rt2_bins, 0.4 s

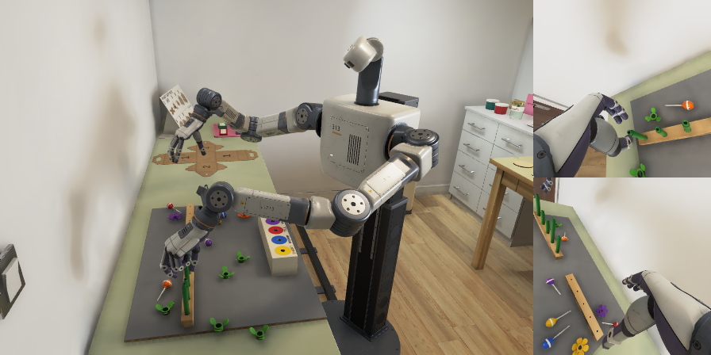R 470 -450 280, 0 0 -100, 100 0 0, 96, tips 15 -12 123, 21 106 124, 4 106 125, -13 107 122, -28 104 102. L 747 9 173, 0 0 -100, -97 24 0, 29, tips 15 -25 124, 24 -69 125, 6 -69 125, -10 -40 66, -21 -39 60. Base. Camera 1101 789 806, -57 -71 -41, -78 62 1

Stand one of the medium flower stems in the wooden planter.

0 128 128 128 128 128 128 0 128 128 128 128 128 128 128 128 128 128 128 128 128 128 128 131 129 113 128 127 124 174 128 128 128 128 128 128 128 128 128 128 128 128 128 128 128 128 128 128
